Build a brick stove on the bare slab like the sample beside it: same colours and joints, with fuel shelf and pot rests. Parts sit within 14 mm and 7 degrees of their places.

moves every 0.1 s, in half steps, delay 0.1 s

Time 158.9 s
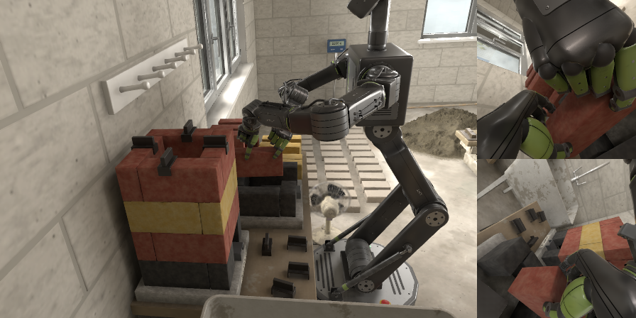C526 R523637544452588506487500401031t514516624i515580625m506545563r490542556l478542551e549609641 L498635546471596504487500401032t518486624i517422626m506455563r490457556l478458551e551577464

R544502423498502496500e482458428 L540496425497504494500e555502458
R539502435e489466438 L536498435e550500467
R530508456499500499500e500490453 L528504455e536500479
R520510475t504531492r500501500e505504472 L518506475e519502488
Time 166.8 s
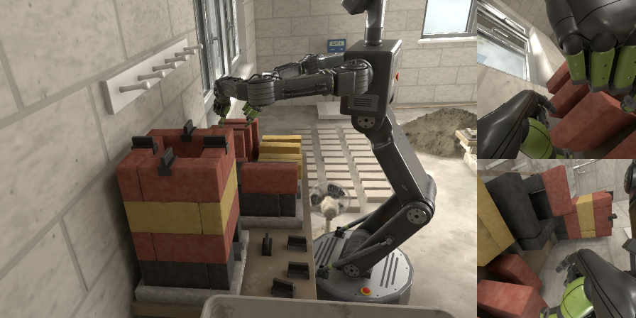C526 R499636629440580505490499400044t515507625i515587625m506544574r490540566l479539559e584592699 L471634629474596502490500400043t515494625i515413626m506457574r490460566l479461560e513577538

R485498508i500499500 L485500508t500499500i500501500
R464502518t500504500i500495500m500500499r500500499l500500499 L467502518t500497500i500504500r500500499l500500499
R442508530t500499500i500499500m500499500r500500501l501500500 L449508529t500499500i500501500r499500500l501500500
R432514532500498500500t500504500i500496500m500500499r500500499 L437516532500498500500t500496500i500505500r500500499l500500499
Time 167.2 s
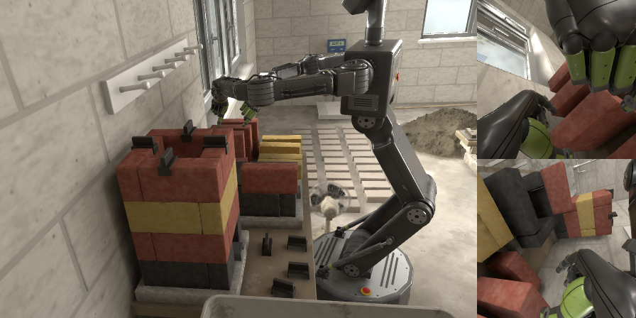C526 R495636630440580505490499400042t515507625i515585625m506544574r490540566l478539559e583593697 L467634631474597503490500400042t515493625i515415626m506457574r490460566l479461560e512578542

R450522524t500499500i500502500m500500501r500500501l500500501 L451524523t500500499i500498500r500500501l501500500
R475526512 L475524512t500497500i500503500r500500499
R493514504 L494514503t500502500i500497500r500500501l500500501
L503502500
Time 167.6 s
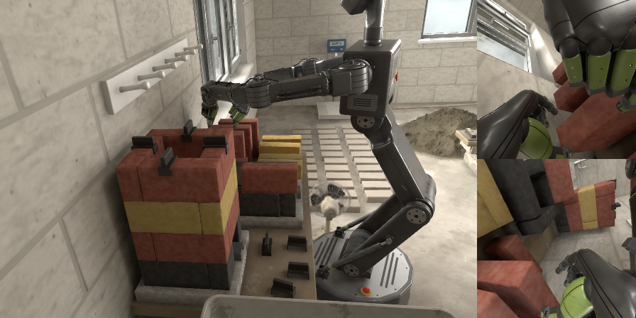C526 R483641636441580505492499400041t515508625i515585625m506544574r490540566l478539560e579596690 L456639636475597503491500400039t515491624i515416626m506457574r490460566l479461559e512583554

hold
R503498503
R501502501 L501500501
R501514501501500501500 L501512501
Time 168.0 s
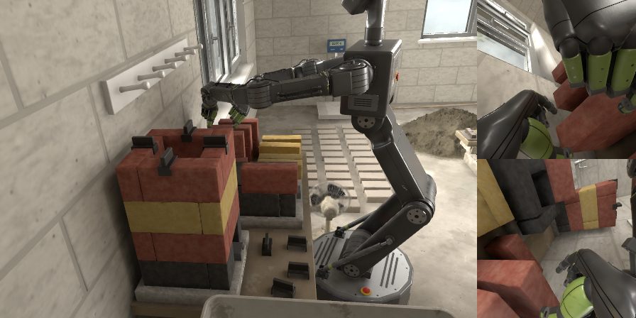C526 R483642636440580505491500400042t515508625i515586625m506544575r490540566l478539560e579597690 L456640636474597503491500400041t515492625i515415626m506457574r490460567l478461560e512584555

R503526500 L504526501497500500500
R504534501 L504534501
R504536501499500501500 L504534501
R503534500 L504534501e505514513
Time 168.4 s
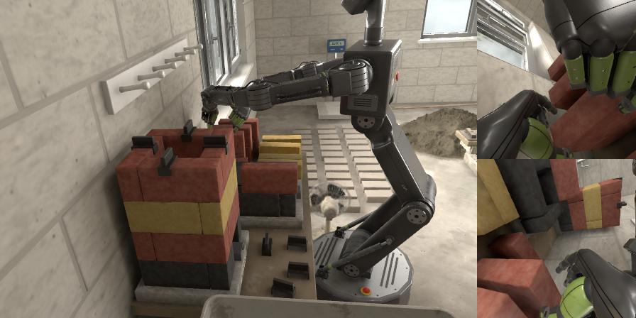C526 R483647636440580505492500400042t515508625i515586625m506544575r490540566l478539560e579600689 L455645636474597501491499400041t515492625i515414626m506457574r490460567l478461560e512586557

R504532498e500514489 L504528501
R506518500 L504516498
hold
R504498501
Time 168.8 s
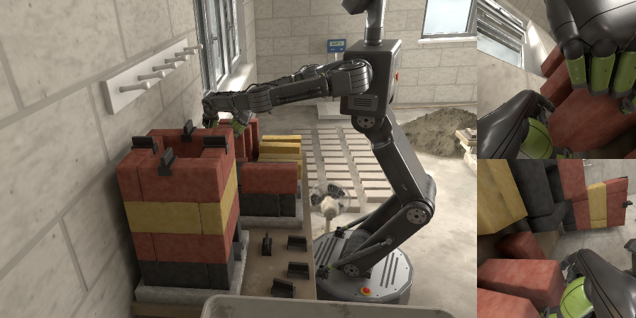C526 R483654636439579505492500400042t515508625i515586625m506544575r490540566l478539560e580603687 L455652636474597502491499400041t515492625i515414626m506457574r490460567l478461560e513589558

L504496501
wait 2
L504496501
R503494500 L504494501
hold
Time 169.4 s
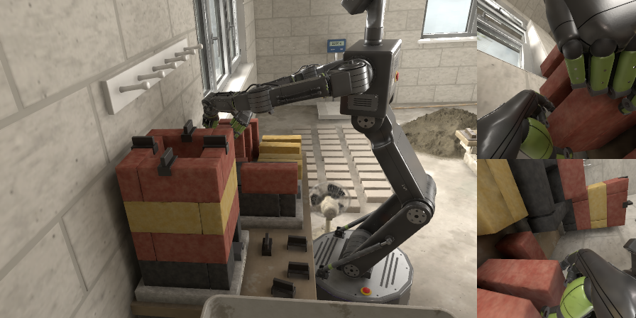C526 R483654636440580505492500400041t515508625i515586625m506544575r490540566l478539560e580603687 L456652636474597502491499400041t515492625i515414626m506457574r490460567l478461560e513589558

L506496500
hold
hold
Rt500504500i500495500 Lt500496500i500503500
hold
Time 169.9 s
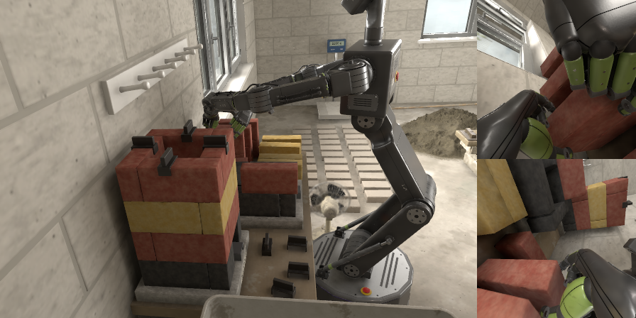C526 R483654635440579505492500400041t515508625i515586625m506544575r490540566l478539560e580603687 L456652636474597502491499400041t515492625i515414626m506457574r490460567l478461560e513589558

Li500503500
Rt500503500i500495500 Lt500497500i500504500
Rt500503500i500499500 Lt500497500i500504500
Rt500503500i500501500 Lt500497500i500504500
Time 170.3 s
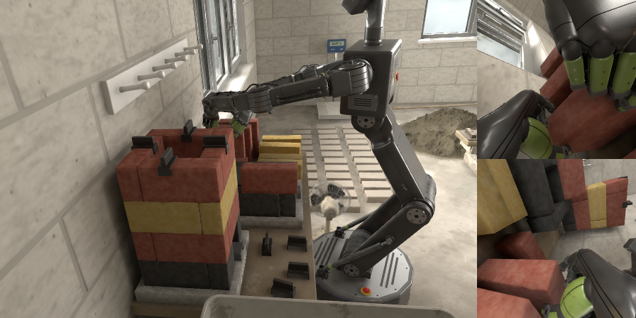C526 R483654635440580505492500400035t515512625i515581626m506544575r490540566l478539560e580603687 L456652636474597502491499400035t515488625i515419626m506457574r490460567l478461560e513589558

R503498503i500495500m500500499 Lt500501500i500500499
Rt501514498i502483498m500500497r500500497l501500498 Lt501490499i501511499m500500499r500500498l500500498
Rt502525495i503472494 Lt501479496i502522496m500500497r500500497l501500497
Rt502529493i503469492m500500497r500500497l501500497 Lt502470493i503530493
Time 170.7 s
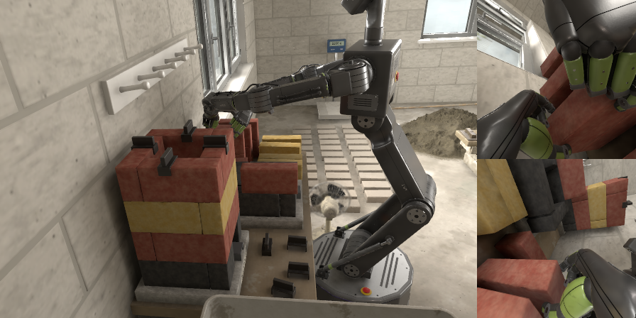C526 R483654636440579505492500400032t515515624i515580626m506544573r490540565l479539559e580603687 L456652636474597502491499400033t515486625i515421625m506457573r490460566l478461559e513589558

R504494501t502531493i503468492m500500497r500500497l501500497 L503494500m500500497r500500497l501499497
R504486501m500500497r500500497 L504486501t502469493i503531492m500500497r500500497
R504476501m500500497r500500497l501500498 L504476501m500500497l501500498
R504462501m500500497r500500497l500500498 L503462503m500500497r500500497l500500498
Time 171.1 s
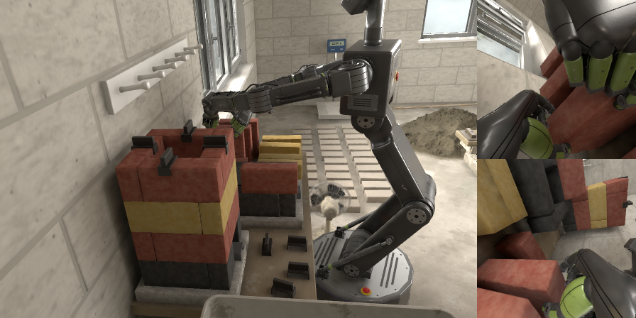C526 R483653636440580505492500400031t516515625i515579625m506544569r490540561l479539556e579603687 L456651636475597501491499400031t515485624i515422625m506457569r490460562l479460556e513588558

R506450500 L504448501501498501500
R508440497t502531492m500500497r500501497l500500498 L507438498i504531492m500500497r500500497l500500498
R508452497 L507450498
R507472498m500500497l500501498 L506470500t501468492m500500497r500499498l500499498
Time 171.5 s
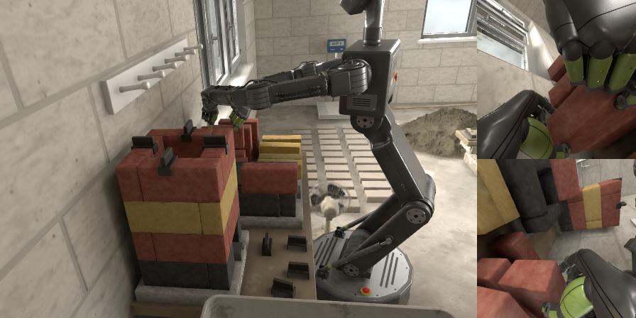C526 R483645636440580505492500400031t516515625i515578625m506544566r490540558l479539553e579599690 L456643636474597501492499400031t516486625i515422625m506457566r490460559l479460553e512585555

R507490501500502500500
R504492501m500501498r500501499
Lm500499499r499499499l500499499
R512486492l500501499 L510486493
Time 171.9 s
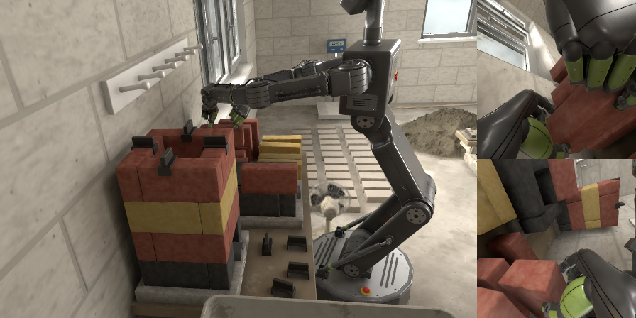C526 R482644636440580505491500400031t516515625i515578625m506544563r490541557l478540552e579598690 L456642637475597501492499400031t515485625i515422625m506457564r490459557l478459552e512583555

R521480481r499501499 L518478481
R531476463 L528474464500500500500t501469492m500499499r500499499
R543476445500502503500e497484506 L539474446501502496500
R554478427500502506500e497480506 L548478430500502492500
